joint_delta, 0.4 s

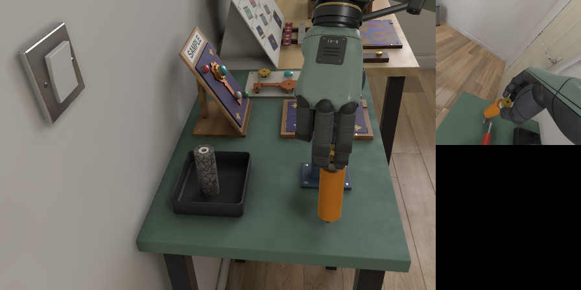R joints 8 20 88 37 -99 -74, 603 55 166, 2 0 -100, 26 97 0, 25, tips 19 34 149, 31 78 150, 8 78 150, -13 48 79. Torso joints 782. Base. Camera 688 538 530, 13 -80 -58, -99 -9 -10

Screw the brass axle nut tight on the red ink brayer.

R499532453514452425479t501511497i500494499m500493498r500500499 B500500500
